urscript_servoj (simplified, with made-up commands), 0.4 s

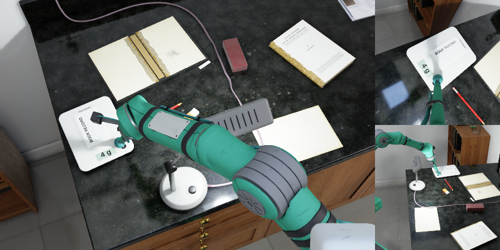R joints -71 36 19 67 -10 40 123, 308 732 17, 13 38 -91, 87 40 29, 40. Torso joints 577. Camera -166 284 1157, 46 22 -86, 40 -92 -2
servoj([-1.2422, 0.6237, 0.3243, 1.1686, -0.1742, 0.7041, 2.1533])
rq_move(0)
set_torso([0.577])

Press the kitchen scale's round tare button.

servoj([-1.2278, 0.5984, 0.3105, 1.1735, -0.1849, 0.7455, 2.1310])
